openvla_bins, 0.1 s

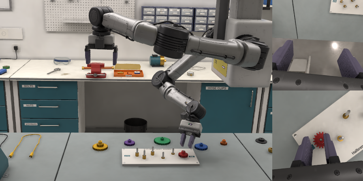R 227 242 1567, -33 86 -39, -90 -15 41, 27. L -136 -117 1357, -3 96 29, 100 5 -6, 94. Camera 746, 2 -96 -29

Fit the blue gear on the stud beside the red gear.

140 123 140 130 123 126 92 128 128 128 128 128 128 255
